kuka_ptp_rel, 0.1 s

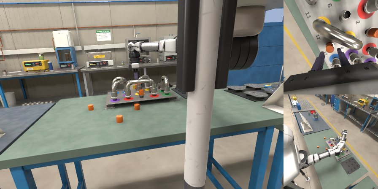R joints 12 93 -90 55 -87 92 -40, 886 180 104, 0 0 -100, -99 12 0, 42. Torso joints 672. Base. Camera -150 311 313, 95 -15 -29, -17 -98 -6

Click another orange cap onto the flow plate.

PTP_REL {A1 -0.62, A2 1.17, A3 0.62, A4 1.12, A5 0.73, A6 1.08, A7 1.85}
